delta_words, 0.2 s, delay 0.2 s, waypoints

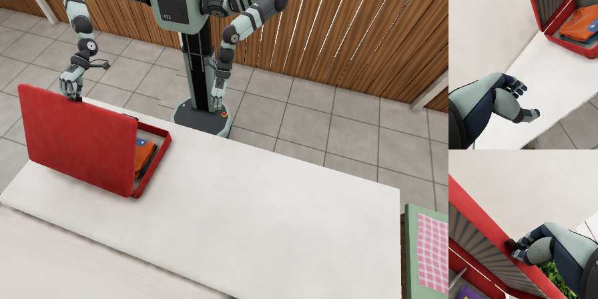R -580 694 618, -19 82 -54, -29 -57 -77, 4, tips 13 27 105, 18 44 106, 4 45 105, -10 45 102. L -35 804 685, -1 100 0, 27 0 96, 44, tips 13 -11 104, 18 -68 105, 3 -68 105, -10 -68 102. Base. Camera 1082, 0 87 48, 100 0 0

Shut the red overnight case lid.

R right 14 down 30 away 37 tipaway 0 close 4t504531485i497481491m500494497r500497499 L left 1 open 1t500500500i499499500m500500500 B500500500
